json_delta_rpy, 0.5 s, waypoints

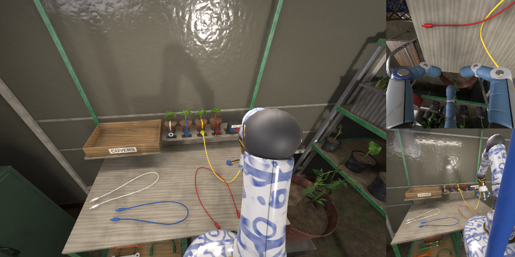R 418 -173 174, -14 -21 -97, 87 -49 -2, 40, tips 0 -28 132, 24 14 133, -24 14 133. Base. Camera 26 142 795, 78 -8 -62, -10 -99 0

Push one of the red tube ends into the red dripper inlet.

{"arm": {"position": {"x": -58.6, "y": 36.3, "z": -44.9}, "rotation": {"roll": 1.9, "pitch": -5.7, "yaw": -38.7}, "grip": 0.29, "thumb": {"thumb_x": 0.0, "thumb_y": 0.4, "thumb_z": 0.2}, "index": {"index_x": -0.2, "index_y": -0.5, "index_z": -0.1}, "middle": {"middle_x": 0.0, "middle_y": -0.2, "middle_z": -0.5}}}
